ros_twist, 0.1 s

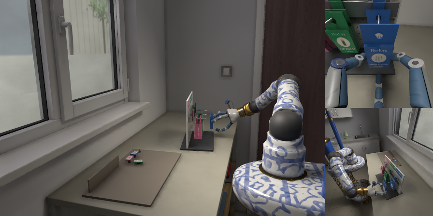R 380 -545 934, 90 12 -41, -9 -89 -44, 65, tips 0 -38 147, 33 19 147, -39 22 147. Base. Camera 174 983 1351, 32 -92 -21, -95 -33 -2

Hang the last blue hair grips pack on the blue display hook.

twist: {linear: {x: 0.084, y: 0.020, z: 0.012}, angular: {x: 0.00, y: 0.00, z: 0.00}}
gripper: {position: 0.049}
thumb: {thumb_x: 0.000, thumb_y: 0.000, thumb_z: 0.000}
index: {index_x: 0.000, index_y: 0.000, index_z: 0.000}
middle: {middle_x: 0.000, middle_y: 0.000, middle_z: 0.000}
cmd_vel: {linear: {x: 0.000, y: 0.000}, angular: {z: 0.00}}
